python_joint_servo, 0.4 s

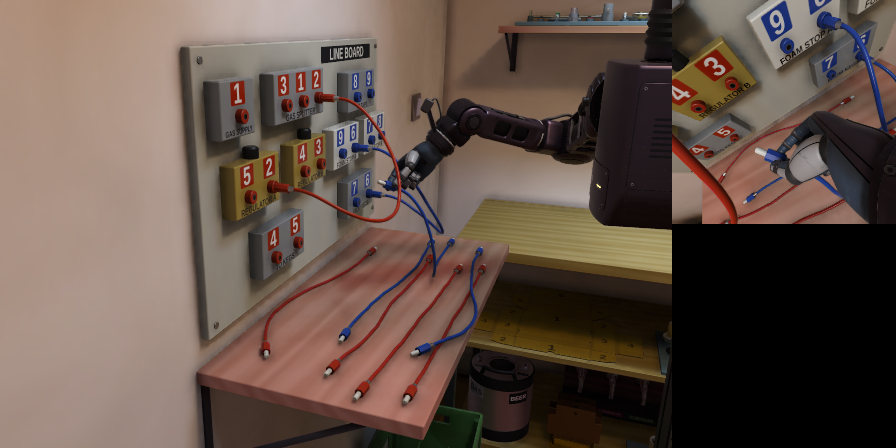R joints -2 68 5 126 62 -62 112, 457 -262 244, 39 77 -51, 60 -63 -50, 2, tips 13 29 104, 13 50 105, 6 37 53, -9 35 47, -18 35 43. Torso joints 821. Base. Camera 298 962 547, 21 -93 -30, -98 -22 0
arm.servo_j([-0.033, 1.179, 0.086, 2.207, 1.084, -1.078, 1.954])
arm.gripper.move(0.002)
arm.move_thumb(0.013, 0.029, 0.104)
arm.move_index(0.013, 0.050, 0.105)
arm.move_middle(0.006, 0.037, 0.053)
arm.move_ring(-0.009, 0.035, 0.047)
arm.move_little(-0.018, 0.035, 0.043)
torso.move(0.821)
base.move(0.000, 0.000, 0.000)

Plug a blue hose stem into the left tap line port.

arm.servo_j([0.196, 1.447, 0.013, 2.014, 1.410, -1.207, 2.124])
arm.gripper.move(0.000)
arm.move_thumb(0.016, 0.052, 0.093)
arm.move_index(0.017, 0.028, 0.094)
arm.move_middle(0.006, 0.038, 0.053)
arm.move_little(-0.018, 0.035, 0.042)
torso.move(0.822)
